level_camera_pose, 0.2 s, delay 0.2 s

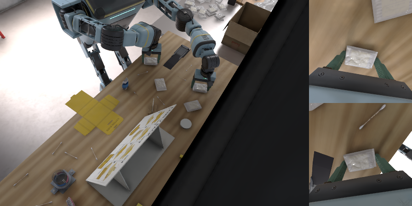R 60 1030 1032, 1 100 -1, -100 1 -1, 84. L 351 1032 840, -1 100 0, -99 -1 15, 84. Base. Camera 1048, 7 82 57, 100 -8 0
R515758508501600499400501499084 L588758460499600500401499515084 B500500500

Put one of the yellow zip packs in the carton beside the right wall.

R514741507501600499400501500081 L588741460499600500401499515081
